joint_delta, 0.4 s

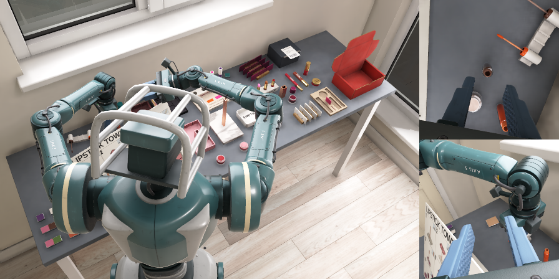R joints 91 19 -100 73 -11 43 -85, 523 108 346, -10 95 -29, 99 10 0, 38. L joints 80 30 -96 58 -96 87 -26, 563 274 131, -13 16 -98, 82 57 -1, 36. Torso joints 480. Base. Camera -454 -94 1366, 60 -3 -80, -2 -100 2

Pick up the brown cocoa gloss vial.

L490496498491496488498500
